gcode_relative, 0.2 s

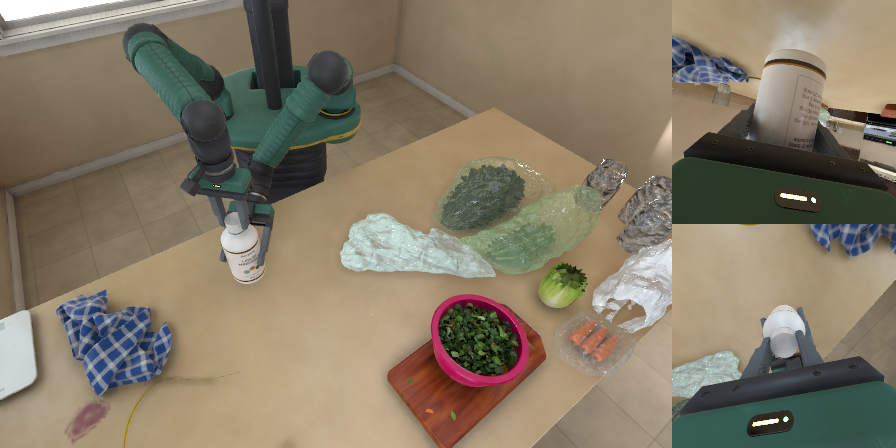R 569 -78 252, 0 0 -100, -26 -97 0, 41. L 585 -81 129, 91 -19 -38, 21 98 0, 84. Base. Camera 1144 103 875, -66 6 -75, 9 100 0

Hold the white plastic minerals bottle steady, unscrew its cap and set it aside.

T1 G91 G1 X0.6 Y0.4 Z-0.7 A0.0 B-0.1 C0.1 S58.1
T2 G91 G1 X0.0 Y0.0 Z0.0 A0.0 B0.0 C0.0 S73.5
